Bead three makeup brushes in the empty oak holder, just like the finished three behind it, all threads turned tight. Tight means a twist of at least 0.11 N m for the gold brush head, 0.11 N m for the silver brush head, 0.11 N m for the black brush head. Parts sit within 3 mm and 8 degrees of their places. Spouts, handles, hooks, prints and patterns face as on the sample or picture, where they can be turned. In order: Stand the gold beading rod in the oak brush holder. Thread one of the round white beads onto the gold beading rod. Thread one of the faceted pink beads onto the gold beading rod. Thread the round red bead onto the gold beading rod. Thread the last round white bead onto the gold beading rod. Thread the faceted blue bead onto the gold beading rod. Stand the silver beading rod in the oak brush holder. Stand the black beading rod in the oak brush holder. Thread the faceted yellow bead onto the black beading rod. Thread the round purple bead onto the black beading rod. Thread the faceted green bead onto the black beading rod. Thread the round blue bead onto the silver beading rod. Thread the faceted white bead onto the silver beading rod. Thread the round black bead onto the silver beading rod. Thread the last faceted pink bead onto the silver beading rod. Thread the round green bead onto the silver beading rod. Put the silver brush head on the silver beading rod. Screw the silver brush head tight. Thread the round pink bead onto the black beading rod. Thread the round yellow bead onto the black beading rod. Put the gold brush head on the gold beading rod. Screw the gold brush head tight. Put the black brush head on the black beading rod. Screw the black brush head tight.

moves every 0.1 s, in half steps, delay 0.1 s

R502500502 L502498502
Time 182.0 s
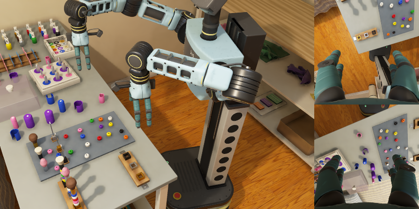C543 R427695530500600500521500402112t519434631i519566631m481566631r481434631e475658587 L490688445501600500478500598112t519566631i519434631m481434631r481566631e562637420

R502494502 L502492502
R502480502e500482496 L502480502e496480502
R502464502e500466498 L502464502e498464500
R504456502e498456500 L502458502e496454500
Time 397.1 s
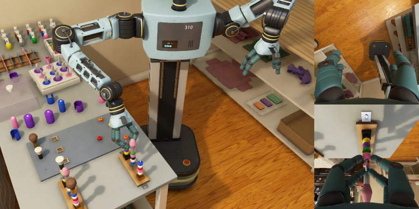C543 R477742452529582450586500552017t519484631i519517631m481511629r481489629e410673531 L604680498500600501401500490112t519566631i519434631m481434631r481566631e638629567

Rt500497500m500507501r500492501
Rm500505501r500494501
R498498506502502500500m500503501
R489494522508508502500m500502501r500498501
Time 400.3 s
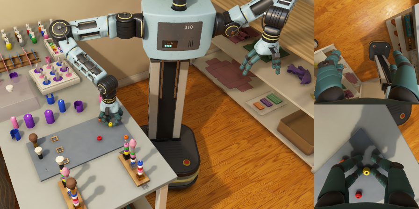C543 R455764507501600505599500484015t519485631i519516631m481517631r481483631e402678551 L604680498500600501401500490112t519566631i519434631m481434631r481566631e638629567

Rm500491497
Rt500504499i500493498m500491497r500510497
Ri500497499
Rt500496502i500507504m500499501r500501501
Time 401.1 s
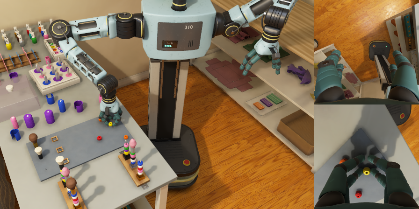C543 R455763506501600505599500484003t519490631i519509631m481517631r481484631e402677551 L604680498500600501401500490112t519566631i519434631m481434631r481566631e638629567

R534440433i500496500
R542438413t500500499i500499500m500498500r500502500e528476411 Le500500500
R547438405t500501498i500495497m500495498r500506498
R545436403i500495497m500494498
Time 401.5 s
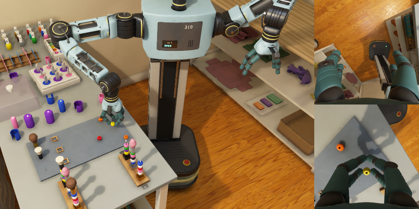C543 R460753496501600505599500484000t519493631i519507631m481517631r481483631e405675542 L604680498500600501401500490112t519566631i519434631m481434631r481566631e638629567

R547436405t500504498i500493496m500492497r500509497
R545436407t500502500i500497499m500496499r500504499
R544438409
R542440413
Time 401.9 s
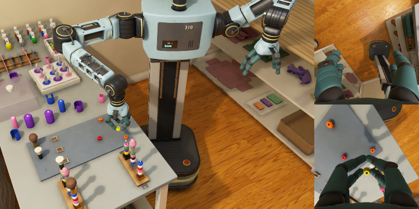C543 R468741478501600505599500484000t519493630i519506630m481515631r481485631e413670526 L604680498500600501401500490112t519566631i519434631m481434631r481566631e638629567

R540446421e558474440
R532456439
R521470459
R511484478
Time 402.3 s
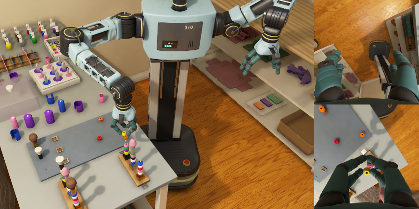C543 R475732463501600505599500484000t519493631i519506631m481516631r481485631e422666516 L604680498500600501401500490112t519566631i519434631m481434631r481566631e638629567

hold
hold
hold
R498512502
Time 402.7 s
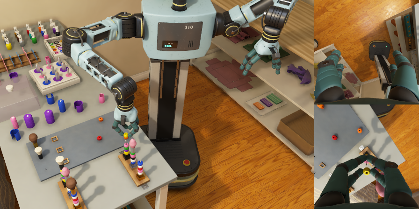C543 R476730460501600505599500484000t519493631i519506631m481516631r481485631e424665514 L604680498500600501401500490112t519566631i519434631m481434631r481566631e638629567

R498526500
R498534500
R500536502
R500536502
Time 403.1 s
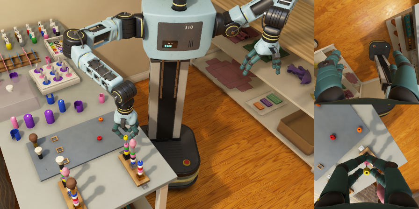C543 R476734460501600505599500484000t519493631i519506631m481516631r481485631e425666513 L604680498500600501401500490112t519566631i519434631m481434631r481566631e638629567

R500538504t500501499
R498528504t500498500i500501499m500498499r500502499
R500516504t500491501i500509501m500503500r500497500
Rt500487501i500515501m500505500r500494500
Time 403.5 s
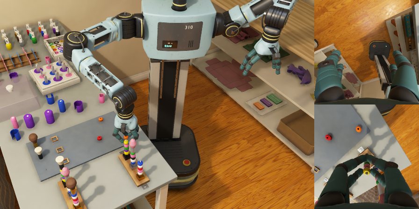C543 R476740460501600505599500484000t519491631i519507630m481516631r481484631e425669513 L604680498500600501401500490112t519566631i519434631m481434631r481566631e638629567

R500500502t500489500m500505500r500494500
Rr500496500
hold
hold
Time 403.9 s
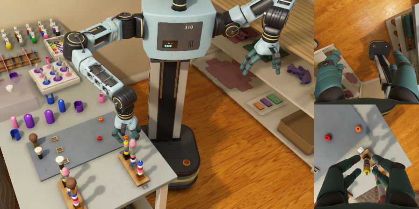C543 R476741460501600505599500484025t519479631i519520631m481521631r481479631e425669513 L604680498500600501401500490112t519566631i519434631m481434631r481566631e638629567

R494474502498508504500t500494500i500506500m500506500r500494500
R486450504494516506500t500490500i500510500m500509500r500491500
R462438505488526510500t500492500m500508500e477474523
R436448508486532512500e465478537
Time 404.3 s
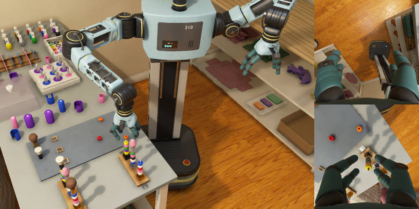C543 R474736460499600502598502478039t519472631i519527632m481527631r481473631e424668514 L604680498500600501401500490112t519566631i519434631m481434631r481566631e638629567

R410472510486534512500e455492549
R392498511486534512500e453504555
R382514511488532512500
R380520511488532512500
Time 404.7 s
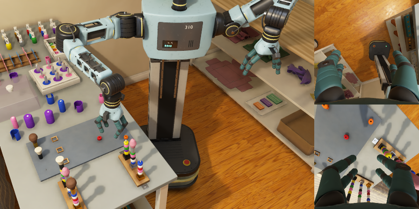C543 R458731461491599494591505458045t519470631i519531631m481530631r481470631e416666522 L604680498500600501401500490112t519566631i519434631m481434631r481566631e638629567

R380522513488532512500
R380522513486532514500
R380522513486532514500
R380522513486532514500
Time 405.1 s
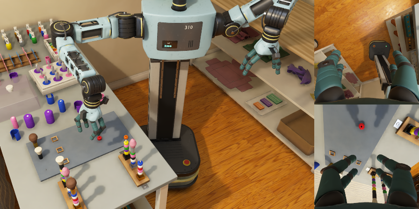C543 R436735463483598488580507441045t519470631i519531631m481530631r481470631e408669534 L604680498500600501401500490112t519566631i519434631m481434631r481566631e638629567

R380522513486532512500
R380522513486532514500
R380522513488532514500
R380522511486532514500
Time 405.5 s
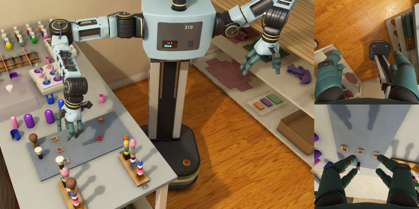C543 R414740465473595485566506425045t519470631i519531631m481530631r481470631e404673544 L604680498500600501401500490112t519566631i519434631m481434631r481566631e638629567

R380522513486532512500
R382522513486532512500
R386520513486532512500
R394518509488530512500
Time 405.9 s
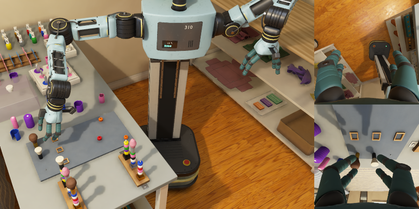C543 R392744467464592483549504413045t519470631i519531631m481530631r481470631e402675550 L604680498500600501401500490112t519566631i519434631m481434631r481566631e638629567

R414516508490522510500
R438510506492516508500
R466506505
R486500504
